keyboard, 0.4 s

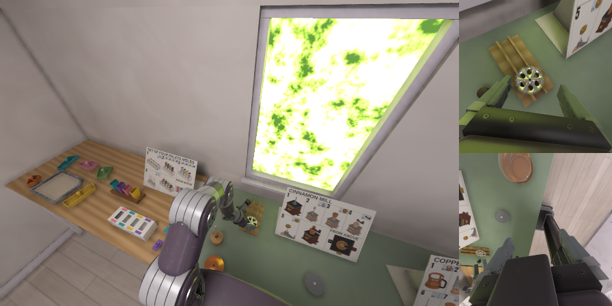R 472 643 -15, -14 99 -1, 1 -1 -100, 94. L 109 899 470, 53 81 25, 43 0 -90, 94. Base. Camera 1859, 0 65 76, 100 0 0

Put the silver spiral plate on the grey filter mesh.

L> a3 w3
